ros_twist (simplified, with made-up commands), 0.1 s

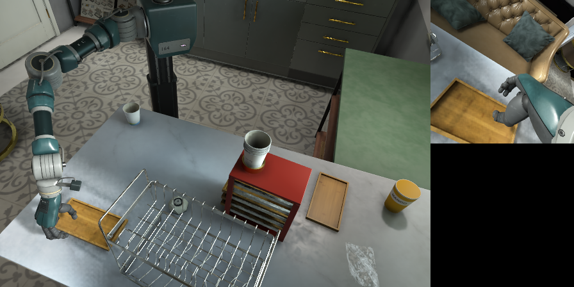R 608 -516 65, -7 25 -97, 70 -68 -22, 42, tips 15 18 124, 24 76 125, 6 75 125, -10 40 66, -21 39 59. Base. Camera 1197 -304 947, -62 30 -73, 40 92 5

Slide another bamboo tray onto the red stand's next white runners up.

twist: {linear: {x: 0.002, y: -0.002, z: -0.017}, angular: {x: 0.00, y: 0.00, z: 0.00}}
gripper: {position: 0.042}
thumb: {thumb_x: 0.000, thumb_y: 0.000, thumb_z: 0.000}
index: {index_x: 0.000, index_y: 0.000, index_z: 0.000}
middle: {middle_x: 0.000, middle_y: 0.000, middle_z: 0.000}
ring: {ring_x: 0.000, ring_y: 0.000, ring_z: 0.000}
little: {little_x: 0.000, little_y: 0.000, little_z: 0.000}
cmd_vel: {linear: {x: 0.000, y: 0.000}, angular: {z: 0.00}}
